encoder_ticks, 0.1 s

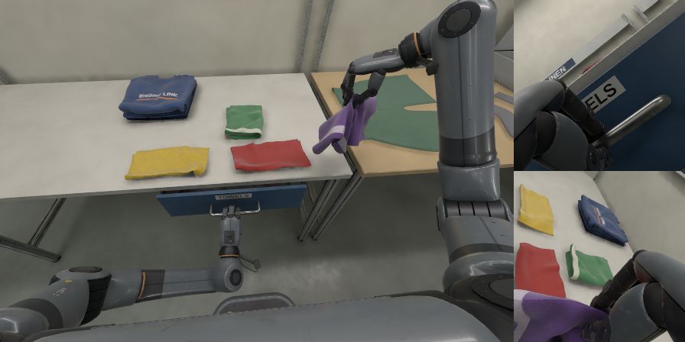R joints 33 47 10 108 80 -99 -20, 567 -293 1077, 7 9 -99, 60 79 11, 1, tips 20 31 123, 24 50 125, 6 48 125, -13 48 121. L joints 24 31 -95 77 -74 -87 134, 452 43 704, 86 -4 -51, -51 2 -86, 0, tips 17 -36 123, 24 -53 126, 6 -52 123, -13 -52 122. Torso joints 618. Base. Head -5 52. Camera 126 -7 1365, 61 -5 -79, -9 -100 0
2420,2584,2158,3276,2954,919,1824,1,20,31,123,24,50,125,6,48,125,-13,48,121,2323,2399,964,2927,1209,1058,3576,0,17,-36,123,24,-53,126,6,-52,123,-13,-52,122,618,0,0,2048,1992,2640

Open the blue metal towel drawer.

2420,2585,2159,3278,2955,918,1824,0,23,71,103,22,24,110,6,35,117,-12,48,121,2309,2404,958,2944,1198,1042,3566,0,20,-61,112,22,-35,118,6,-47,121,-13,-47,119,618,0,0,2048,1992,2640
